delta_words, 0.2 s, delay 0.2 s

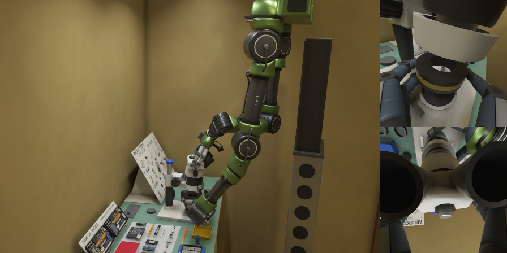R 31 544 1572, -52 85 -9, 8 -6 -100, 97, tips 0 -57 145, 12 57 147, -12 57 146. L 38 729 1567, -34 22 92, 93 -10 37, 74, tips 0 47 145, 12 -54 146, -12 -35 147. Base. Camera 1591, 1 23 97, 100 -3 0

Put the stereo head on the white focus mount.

R down 9 tipaway 0 close 14t500545494i500464498m500463497 L right 0 close 15t500484499i500522499m500501500 B500500500
